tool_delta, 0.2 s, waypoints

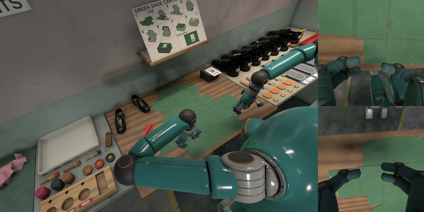R 387 728 636, -13 99 3, -87 -10 -49, 38, tips 0 -28 129, 12 27 131, -12 27 131. L 60 727 454, 5 99 14, 88 -11 46, 38, tips 0 28 130, 12 -27 131, -12 -27 131. Base. Camera 824, -10 70 71, 99 14 0

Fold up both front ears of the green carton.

R503497530500500500501t500500500i500500500m500500500 L497497530500500500499t500499499i500500500m500500500 B500500500
